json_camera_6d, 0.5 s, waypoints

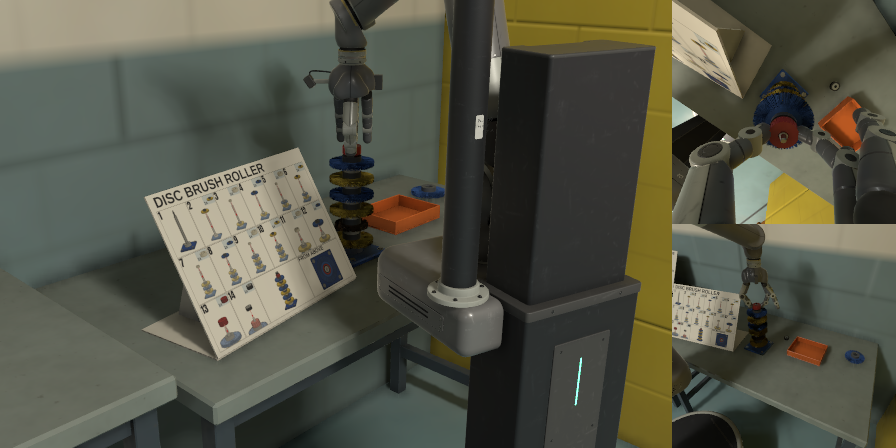R 34 -174 1657, 0 94 33, 8 -33 94, 30, tips 0 -28 175, 30 98 175, 0 25 177, -30 94 177. Base. Camera 651, 0 -94 -34
{"arm": {"position": [0.034, -0.174, 1.657], "rotation": [-0.997, -0.025, 0.078, 0.082, -0.334, 0.939], "gripper": 0.030, "thumb": [0.000, -0.028, 0.175], "index": [0.030, 0.098, 0.175], "middle": [0.000, 0.025, 0.177], "ring": [-0.030, 0.094, 0.177]}, "base": [0.000, 0.000, 0.000]}

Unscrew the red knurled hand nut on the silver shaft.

{"arm": {"position": [0.034, -0.175, 1.657], "rotation": [-0.636, 0.261, -0.726, -0.771, -0.211, 0.600], "gripper": 0.015, "thumb": [0.000, 0.001, 0.162], "index": [0.030, 0.098, 0.175], "middle": [0.000, -0.019, 0.154], "ring": [-0.030, 0.094, 0.177]}, "base": [0.000, 0.000, 0.000]}
